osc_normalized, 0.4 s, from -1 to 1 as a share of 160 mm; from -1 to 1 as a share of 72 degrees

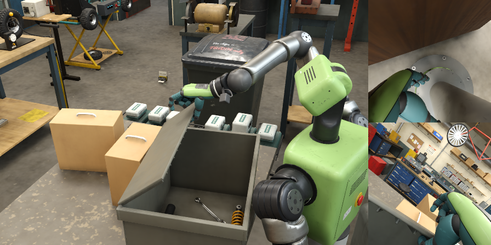R 467 149 1312, 39 23 -89, 77 44 45, 35, tips 16 12 121, 15 81 118, 6 44 73, -10 40 65, -21 39 58. L 70 98 452, -42 -62 -66, -69 -26 68, 96, tips 15 12 123, 21 -106 124, 4 -106 125, -13 -107 122, -28 -105 102. Camera -305 916 1911, 61 -61 -50, -72 -69 -3

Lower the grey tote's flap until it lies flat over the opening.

[-0.155, -0.086, -0.276, 0.023, -0.031, 0.000, 0.44, -0.001, 0.025, -0.023, -0.001, -0.030, -0.025, 0.000, 0.001, -0.016, 0.000, 0.000, -0.016, 0.002, 0.002, -0.014, 0.000, 0.000, 0.000, 0.000, 0.000, 0.000, -1.00, 0.000, 0.000, 0.000, 0.000, 0.000, 0.000, 0.000, 0.000, 0.000, 0.000, 0.000, 0.000, 0.000, 0.000, 0.000]
